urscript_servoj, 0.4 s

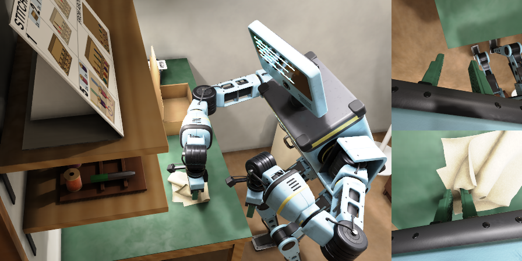R joints 120 1 -86 72 86 -92 80, 542 53 32, -1 3 -100, -16 -99 -2, 16. L joints 133 56 -83 126 104 -99 40, 409 234 132, 0 -1 -100, -52 -85 1, 45. Torso joints 311. Base. Camera 904 947 1255, -27 -68 -68, -94 32 5
servoj([2.0911, 0.0260, -1.4955, 1.2569, 1.5093, -1.6015, 1.3900]) # right
rq_move(218) # right
servoj([2.3295, 0.9854, -1.4492, 2.2063, 1.8143, -1.7213, 0.6946]) # left
rq_move(151) # left
set_torso([0.311])
set_base([0.000, 0.000, 0.0000])

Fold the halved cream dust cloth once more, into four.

servoj([2.0903, 0.0261, -1.4955, 1.2571, 1.5087, -1.6011, 1.3899]) # right
rq_move(134) # right
